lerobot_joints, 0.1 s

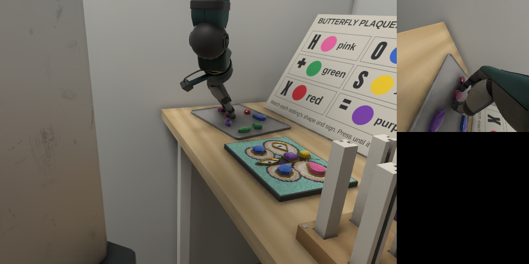R joints 1 94 87 -46 -42, 571 -24 19, 25 -41 -88, 86 52 0, 17, tips 15 24 124, 15 69 126, 7 44 74. Torso joints 940. Base. Camera -175 -226 262, 87 33 -37, 37 -93 3
{"j1.pos": 1.4, "j2.pos": 93.5, "j3.pos": 87.1, "j4.pos": -46.0, "j5.pos": -42.2, "grip.pos": 18, "thumb_x.pos": 15.3, "thumb_y.pos": 24.3, "thumb_z.pos": 124.1, "index_x.pos": 15.1, "index_y.pos": 69.3, "index_z.pos": 125.6, "middle_x.pos": 6.7, "middle_y.pos": 43.9, "middle_z.pos": 74.2, "t1.pos": 939.6, "forward.pos": 0.0, "left.pos": 0.0, "turn_left.pos": 0.0}

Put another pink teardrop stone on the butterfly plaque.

{"j1.pos": 1.3, "j2.pos": 93.5, "j3.pos": 87.1, "j4.pos": -46.1, "j5.pos": -42.2, "grip.pos": 13, "thumb_x.pos": 15.3, "thumb_y.pos": 28.3, "thumb_z.pos": 124.1, "index_x.pos": 15.0, "index_y.pos": 63.3, "index_z.pos": 125.6, "middle_x.pos": 6.7, "middle_y.pos": 43.9, "middle_z.pos": 74.3, "t1.pos": 939.6, "forward.pos": 0.2, "left.pos": 0.0, "turn_left.pos": 0.0}
